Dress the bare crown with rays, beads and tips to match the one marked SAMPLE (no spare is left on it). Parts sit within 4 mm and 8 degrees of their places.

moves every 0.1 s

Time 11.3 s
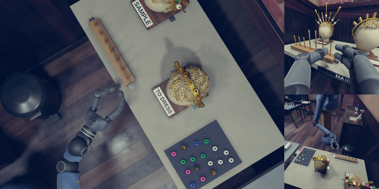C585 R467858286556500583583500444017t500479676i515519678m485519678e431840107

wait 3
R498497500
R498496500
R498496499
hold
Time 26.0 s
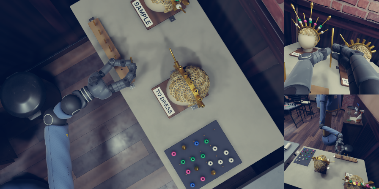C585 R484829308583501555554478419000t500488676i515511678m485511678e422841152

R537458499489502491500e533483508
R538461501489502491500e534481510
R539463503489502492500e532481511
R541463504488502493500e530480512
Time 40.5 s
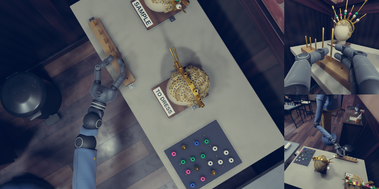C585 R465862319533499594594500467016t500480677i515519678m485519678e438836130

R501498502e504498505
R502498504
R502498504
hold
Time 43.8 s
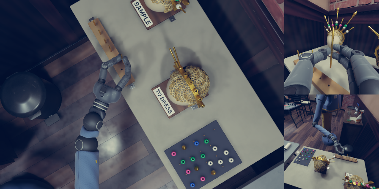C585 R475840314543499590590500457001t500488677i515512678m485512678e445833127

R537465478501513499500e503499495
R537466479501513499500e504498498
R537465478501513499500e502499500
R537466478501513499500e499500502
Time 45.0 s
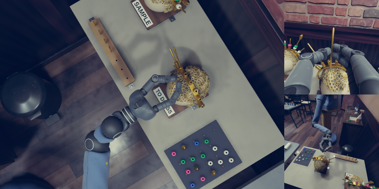C585 R522801288581495558558499418001t500488677i515512678m485511678e449830130

R537481495501509499500e505494522
R530491502501506500500e505495519
R520497505
R509499504
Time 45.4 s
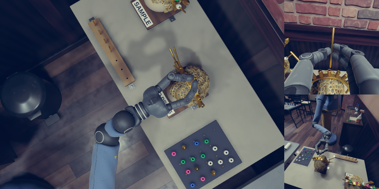C585 R536798289586494550551500414001t500488677i515512678m485511679e451828137

hold
hold
hold
R499498499
hold
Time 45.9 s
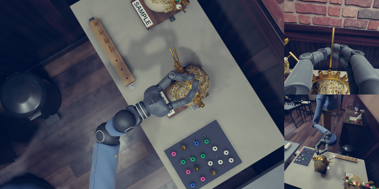C585 R536797289586494550550500414001t500488677i515512678m485511679e451828137

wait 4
R499497499
hold
hold
hold
R498499499
R498501500500500499500
R499503500
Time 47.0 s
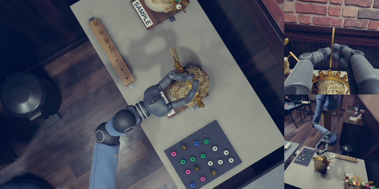C585 R536798289586494550551500414001t500488677i515512678m485511679e451828138

R499504500500499499500
R499504500
R499503499
R499502499
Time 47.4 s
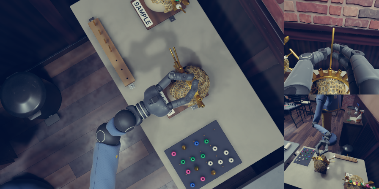C585 R536800290586493551551499414001t500488677i515512678m485511679e450828137

R499501499
R499500499
R499499499
R499500499
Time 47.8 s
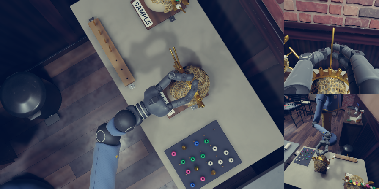C585 R536801290586493551551499414001t500488677i515512678m485511679e450828137

hold
R499500499
Ri500494498m500493497
R499501499
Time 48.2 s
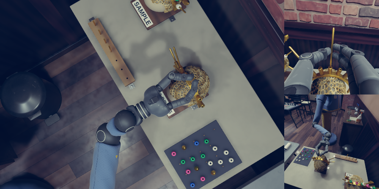C585 R536802290586493551551499414001t500488677i515512678m485511679e450828137

R499503499
R498504499e501499500
R498503498
R499503498
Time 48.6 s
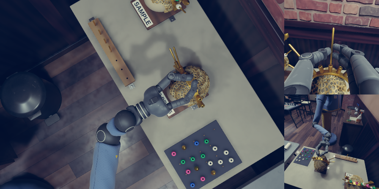C585 R536804290586493551551499414001t500488677i515512678m485511678e450828136

R499504499
R499504499
R499504499
R499504499
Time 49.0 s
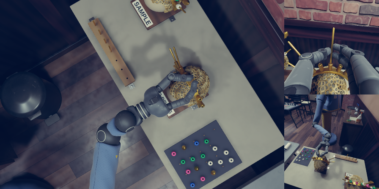C585 R536806290586493551551499414001t500488677i515512678m485511678e449829136

R498496499
R498494499
hold
hold
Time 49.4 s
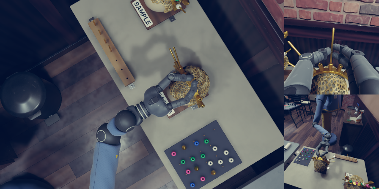C585 R536806290586493551551499414001t500488677i515512678m485511678e449829137

hold
hold
R498498499500500500500
R498501499
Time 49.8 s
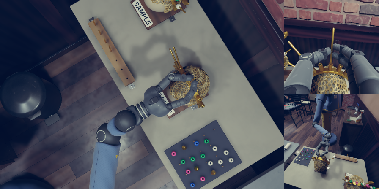C585 R536806290586494551551499414001t500488677i515512678m485511678e449829137

R498503499
R498503499
R499498499
hold
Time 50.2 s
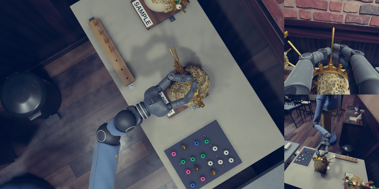C585 R536806290586493551551499414001t500488677i515512678m485511678e449829137

hold
hold
hold
hold
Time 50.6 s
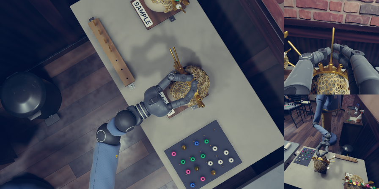C585 R536806290586494551551499414001t500488677i515512678m485511678e449829137

R498488499
R498478499
R498473499
R498479499e506495503
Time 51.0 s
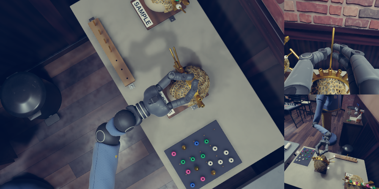C585 R536799290586494551551499414001t500488677i515512678m485511678e450829137

R499488499
hold
hold
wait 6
R500498499
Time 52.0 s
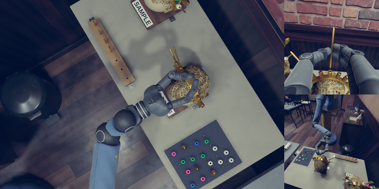C585 R536798290586494551551499414001t500488677i515512678m485511678e451828137

hold
hold
hold
R499499498
R498501498500500499500
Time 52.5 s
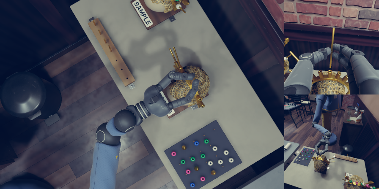C585 R536798289586494551551499414001t500488677i515512678m485511678e451828137

R498503498
R498504498501500499500
R499504498
R499503499
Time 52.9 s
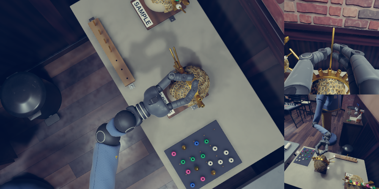C585 R536800289586492551551499414001t500488677i515512678m485511678e450828137

R499502499
hold
R499500499
R499500499
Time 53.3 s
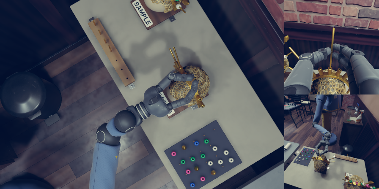C585 R536801289586492551551499414001t500488677i515512678m485511678e449829137

R499500499
R499500498
hold
R498500499
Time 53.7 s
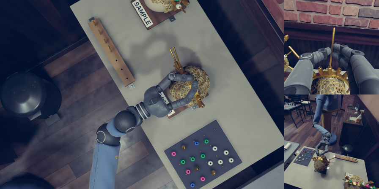C585 R536802289586492551551499414001t500488677i515512678m485511678e449829136

R498502499
R499503499
R499503499
R499503499
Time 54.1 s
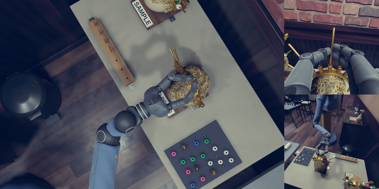C585 R536804289586492551551499414001t500488677i515512678m485511678e448829137

R499504499e501499501
R499504499e502499500
R499504498
R499498499
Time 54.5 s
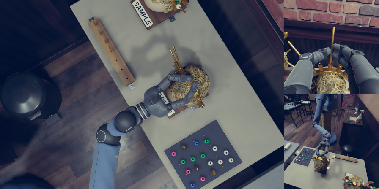C585 R536806289586492551551499414001t500488677i515512678m485511678e449829136

hold
hold
hold
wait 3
R498499498
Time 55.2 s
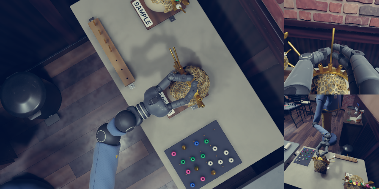C585 R536806289586492551551499414001t500488677i515512678m485511678e449829136

R498501498
R499503498
R499505498
R499498499
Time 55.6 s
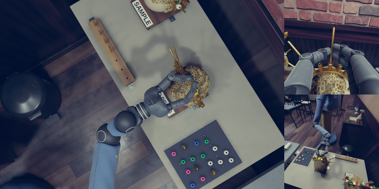C585 R536806289586492551551499414001t500488677i515512678m485511678e448830136

hold
hold
hold
hold
hold
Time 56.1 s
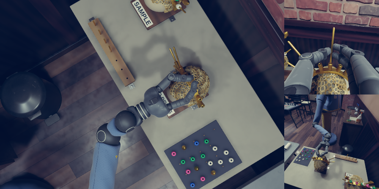C585 R536806289586492551551499414001t500488677i515512678m485511678e448830136

R498487498
R498478498
R499475499
R499481499e506495503
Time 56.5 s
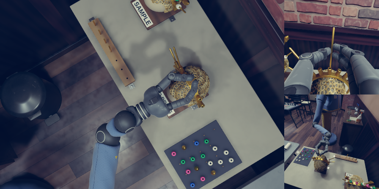C585 R536800289586492551551499414001t500488677i515512678m485511678e449829137

R499489499
hold
hold
hold
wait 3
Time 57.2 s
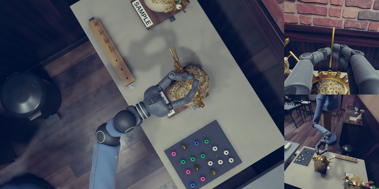C585 R536798289586492551551499414001t500488677i515512678m485511678e450828137

R499499499
R500501500
R500502501
R501503501499500500500
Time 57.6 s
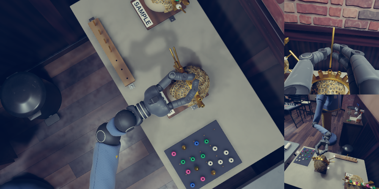C585 R536799290586492551551499414001t500488677i515512678m485511678e450828137

R500504500
R500503499
R499503499
R499501499
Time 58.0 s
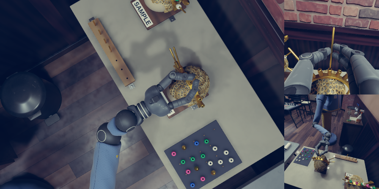C585 R537801290586493551551498414001t500488677i515512678m485511678e450828137

R499500499
R499499499
R499500499
R498500499
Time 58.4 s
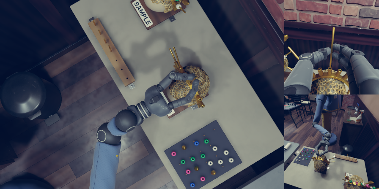C585 R537801290586493551551498414001t500488677i515512678m485511678e449829137

R498500499
R499501499
R499498499
hold
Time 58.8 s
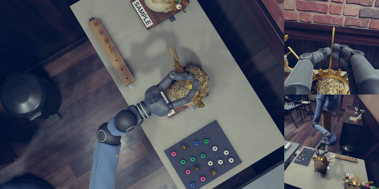C585 R536801290586493551551498414001t500488677i515512678m485511678e449829137

hold
hold
hold
hold
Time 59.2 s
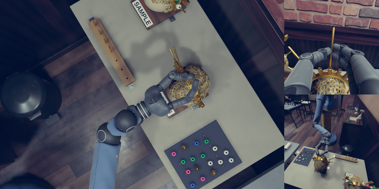C585 R536802290586493551551498414001t500488677i515512678m485511678e449829137

R499490499
R499483499
R499485499
hold
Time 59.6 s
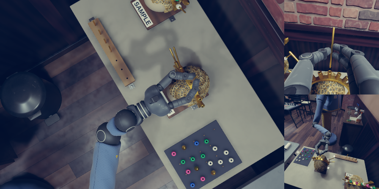C585 R536798290586493551551498414001t500488677i515512678m485511678e450828138

hold
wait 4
R499499498
R498501498
R497503498501500499500
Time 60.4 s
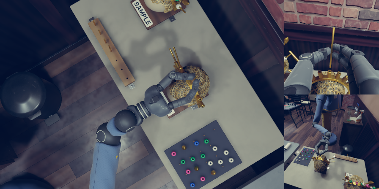C585 R536798290586493551551498414001t500488677i515512678m485511678e449828138

R496503497
R496503497
R498503498
R499503499
